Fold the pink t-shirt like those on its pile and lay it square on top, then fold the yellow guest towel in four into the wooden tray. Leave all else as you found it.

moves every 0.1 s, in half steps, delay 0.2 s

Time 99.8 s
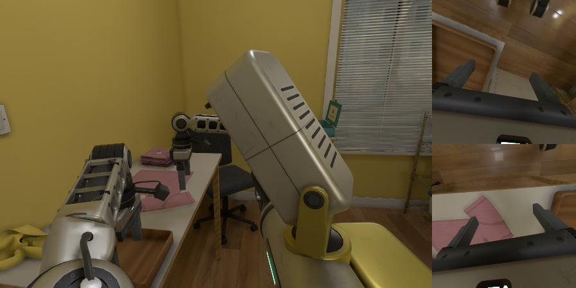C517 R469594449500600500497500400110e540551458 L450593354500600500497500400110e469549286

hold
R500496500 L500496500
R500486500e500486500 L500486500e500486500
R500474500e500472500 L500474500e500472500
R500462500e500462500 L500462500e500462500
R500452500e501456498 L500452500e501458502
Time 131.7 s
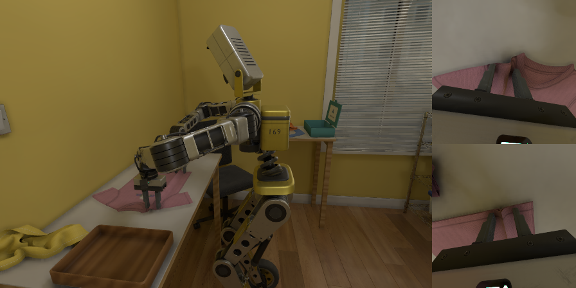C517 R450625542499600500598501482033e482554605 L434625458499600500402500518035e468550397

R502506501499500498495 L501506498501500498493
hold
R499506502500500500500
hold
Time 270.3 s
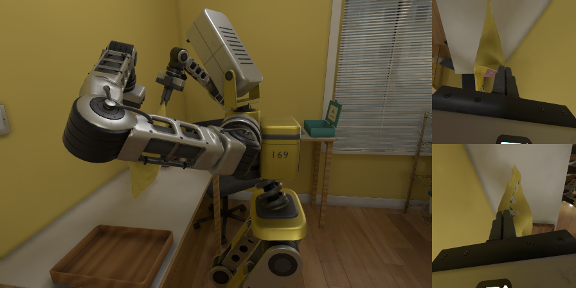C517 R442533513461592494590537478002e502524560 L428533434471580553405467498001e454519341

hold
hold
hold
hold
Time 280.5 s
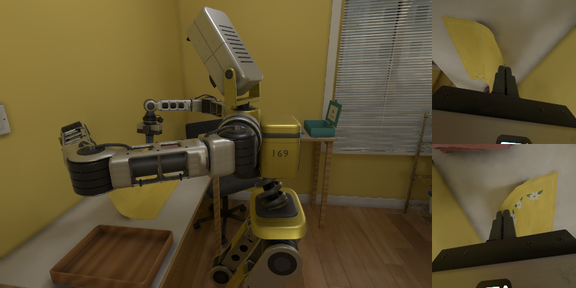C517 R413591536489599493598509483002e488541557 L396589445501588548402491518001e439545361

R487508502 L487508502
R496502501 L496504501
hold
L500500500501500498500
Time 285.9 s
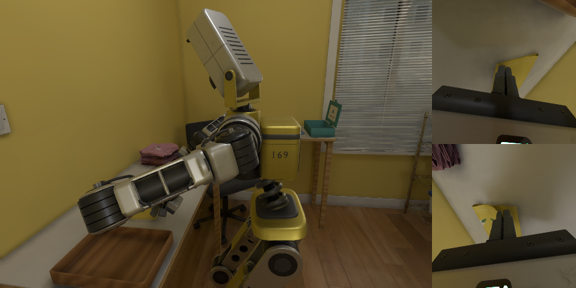C517 R448621534441581503580558489002e536547567 L440621441448578533420442511001e443563357

hold
hold
R502498501500500500514 L501498498500500500515
R504496501500500500520 L503496497500500500521
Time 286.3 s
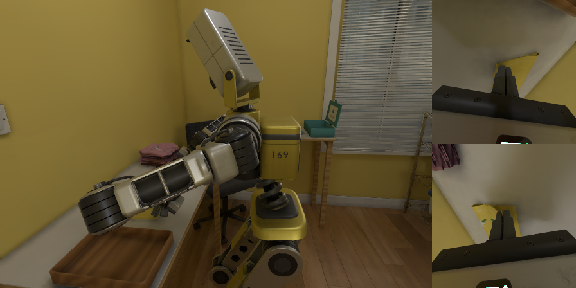C517 R448621534441581503580558489002e536547567 L440621441448578533420442511001e443564357

R509496496 L509496498
R516496494 L515496498
R521498493499500496500 L518496497499498498500
R522496496500500494503 L518496497496498493500
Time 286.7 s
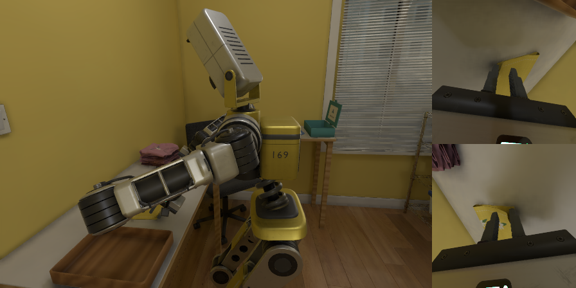C517 R450621533441581503580558489022e538546566 L442620440448578533420442511022e443564357

R522496496498500491500 L515496498494498492500
R522496496498500491500 L515494498494498492504
R518494497498500491500 L511492497496498491500
R513492498499500489506 L507490498496496491504
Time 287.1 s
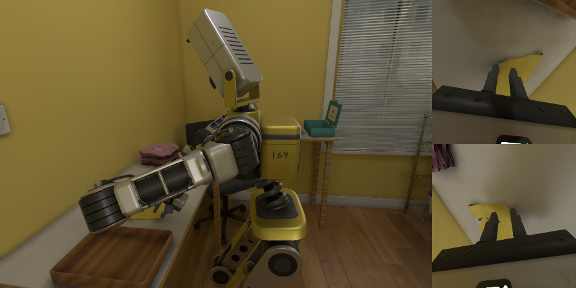C517 R455620533446584502584554488025e541545566 L446619439452582529416447512026e442563359

R505490497502496486500 L504488501493492488500
R501488498504492485504 L501486502494488484505
R497482497505490483500 L499482504495486482500
R497476495505490483505 L498478506493486481504
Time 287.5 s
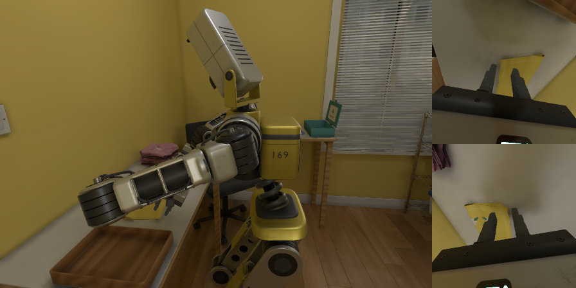C517 R457618532455589502589545492035e540545566 L447617439458588524411455508035e441561361

R498472493505492483500 L498474508493488481500
R500468494505492483504 L497472510495486482505
R498466491505490483500 L495470511495486482500e491478516
R498466491505490483500 L495470511494488484500e492474521
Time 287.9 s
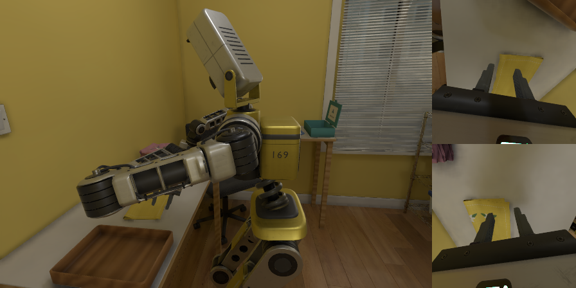C517 R457610531468595503595532501044e535546567 L446610441471594515404470499044e439558364

R497478495 L496480507496492491500e495484511
R498492499501498496500
R500500500
hold
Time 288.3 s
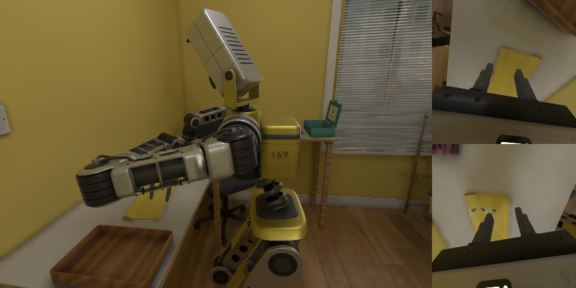C517 R456607530474597504597525505044e530546567 L445607442476596512403476495044e438554367

hold
hold
R482500489501488496500 L500500515501488498500
R465500477502476492504 L499498531503476497503
R458500473503470490500 L500500537504470495500
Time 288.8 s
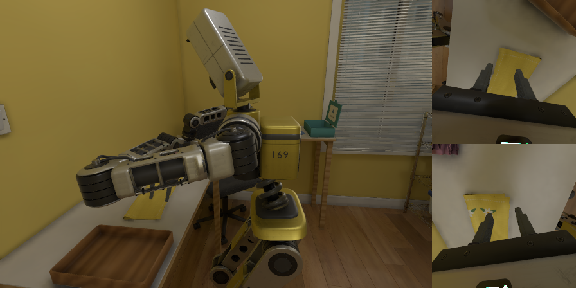C517 R455607529475597503597524508044e527547567 L445607444476596511403477492044e437555369

R460500474505470491500e432500497 L500500535504470495500
R460500474505470491500 L500500535503470497500
R460500474503470490503 L498500535503470497504
R464500473503470490500 L498500535503470497500
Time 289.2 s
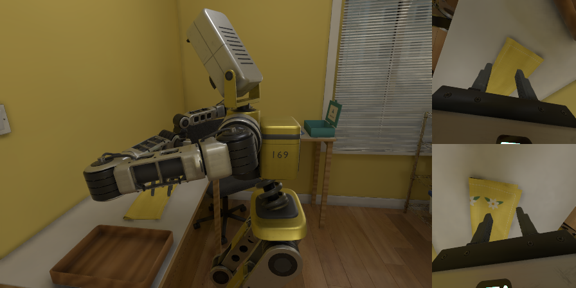C517 R445607522483599501593515533051e512547566 L445607453477597508408481467051e436556378

R465498471502472492500 L498500535503470497500
R466498472504472493500 L498500535505472495500
R466500472505470491504 L500500535505472495504
R469500470503470490500 L501500534503470497500
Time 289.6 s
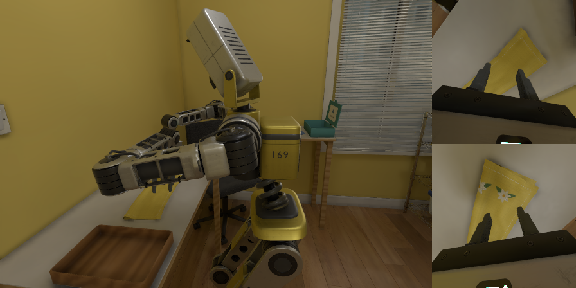C517 R438607516489599500586509551051e499548562 L445607459478597506416484448051e437558387

R471500471503470490500 L499500533503470497500
R473502471500470492500 L499502533505470497500
R473504470498468493500 L499504533505468497500
R473508470498468493500 L498506535505468497500
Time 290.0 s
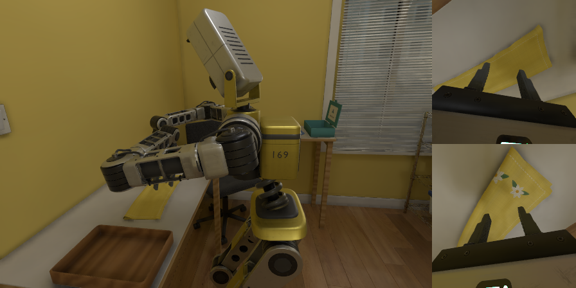C517 R432607510496600500572502570055e488548557 L444607467480598503430488430055e438560395

R473510470498468491503 L498508535505468497503
R476512468496468491500e462500473 L499512533505468497500
R476514468496468493500 L499514531505468497500
R476516468498468493500 L499516533507468498500
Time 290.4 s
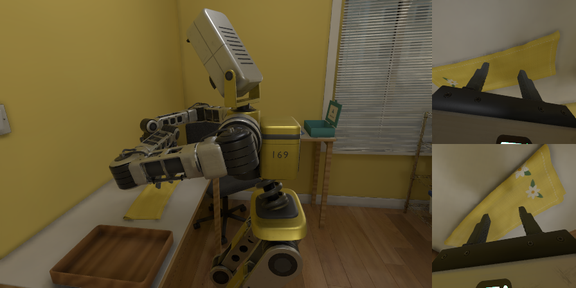C517 R425609502504600498550500587058e479549551 L444609475482598502452492413058e440562403

R478520469498468491500 L497518532507470498500e511506526
R480520467496468493500 L497520532505470497500
R480520467496468493503 L499520533505468497503
R482522468498468493500 L499522533505468497500
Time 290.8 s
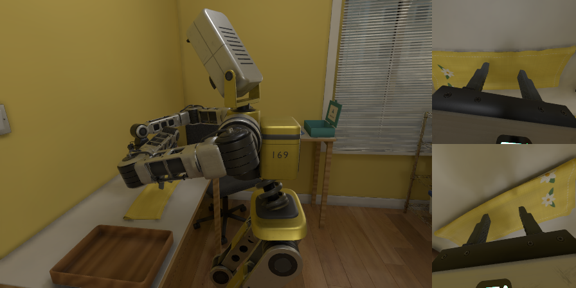C517 R421613495511599498527499596059e471551543 L443613482483599501474497404058e443564409

R484520468498470493500 L498520529505470497500
R491512481497480495500 L499512516504482499500
L500504506
R500500500 L500500500500500500500
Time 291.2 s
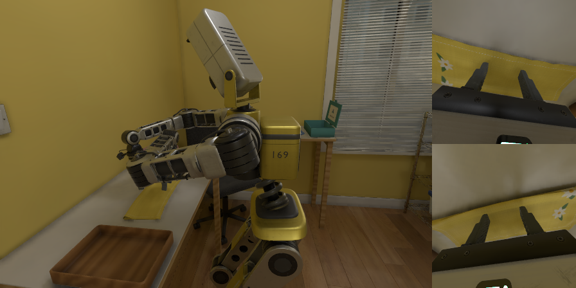C517 R418617490516599499509500600061e465553535 L443617487485599501491500400061e446567415

hold
hold
hold
R504512499 L502510501
R507522498 L502522501
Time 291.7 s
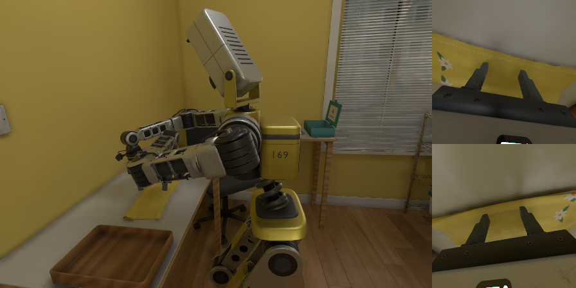C517 R418617490516599498509500600061e465553535 L443617487485599501491500400061e446567415

R506524500 L502524501
R504520499 L502520501
R504516499 L500518500
R502514501 L500514500
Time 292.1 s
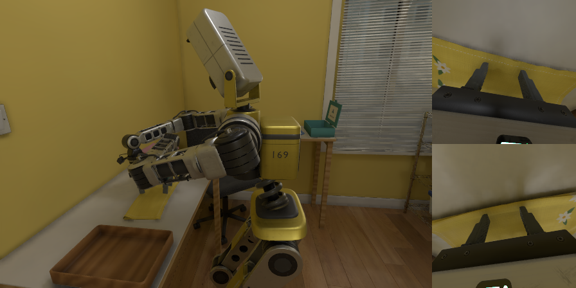C517 R419622490516599498509500600061e466556535 L444621487485599501491500400061e447569415

R500512500500500500497 L500512500
R498510499500500500496 L500510500
R498508499500500500509 L500508500
R500506500
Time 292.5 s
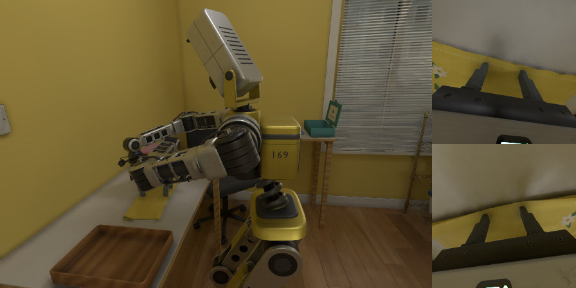C517 R419624490516599498509500600061e466557535 L444624487485599501491500400061e447571414

L500502500500500500497
hold
hold
hold
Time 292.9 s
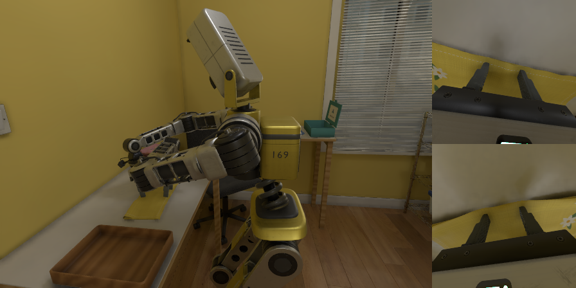C517 R419625490516599499509500600060e466557535 L444624487485599501491500400058e447571415

hold
L500504500
R502504501 L500504500500500500503
R502506501 L500506500
L500506500500500500497
hold
R500506500500500500492 L500506500500500500493
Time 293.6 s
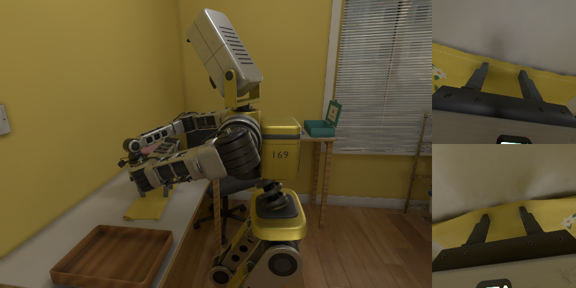C517 R419625490515599499509500600060e466557535 L444625487484599502491500400059e448571414

hold
L501506498500500500497
hold
hold
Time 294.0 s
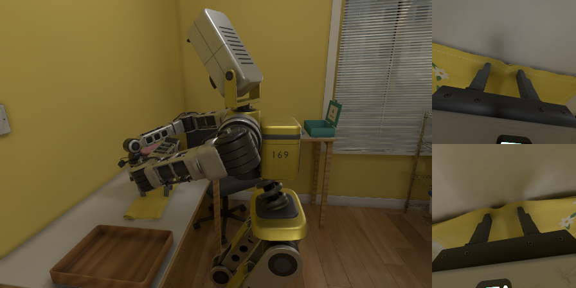C517 R419625489515599499509500600053e466557535 L444624487484599502491500400050e447571414

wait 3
L498506499501500498503
hold
hold
L500506500498500499497
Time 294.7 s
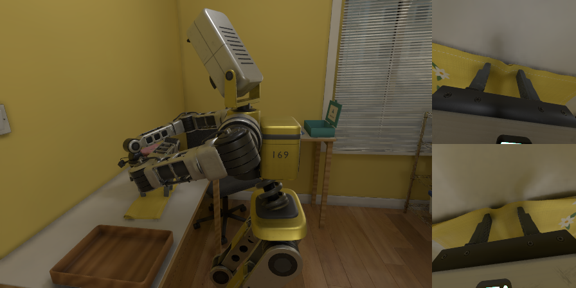C517 R419625489515599499509500600053e466557535 L444624487485599502491501400052e447571414

hold
hold
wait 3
L499506498500500500503
hold
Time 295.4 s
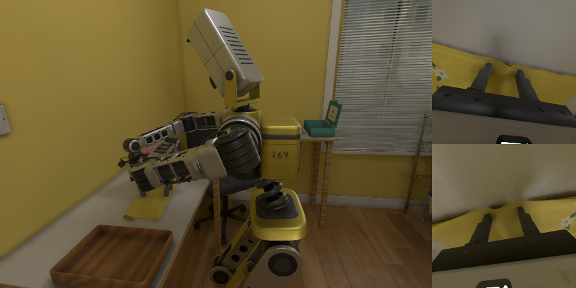C517 R419625489515599499509500600053e466557535 L444625487485599501491500400050e448571415

L500506500
L500506500500498500497
hold
L498506499500500500500
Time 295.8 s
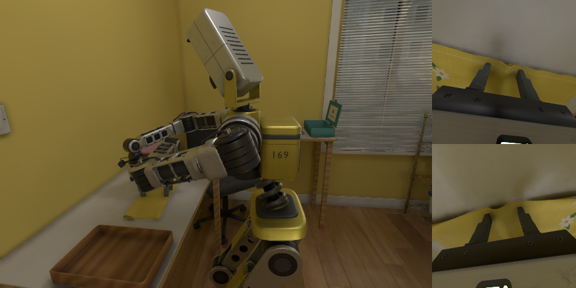C517 R419625489515599499509500600053e466557535 L444625487485599502491500400050e448571414

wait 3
L498506499500500500503
hold
hold
L498506499500500500497
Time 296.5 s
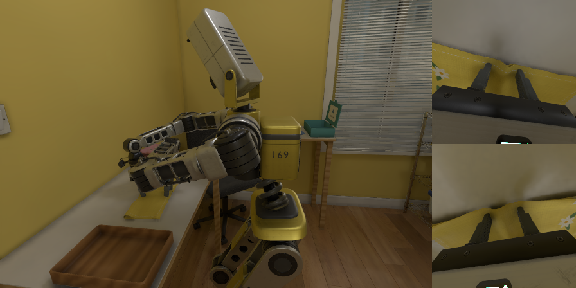C517 R419625489515599499509500600053e466557535 L444625487484599502491500400052e448571414

hold
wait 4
L500506500500500500503
hold
hold
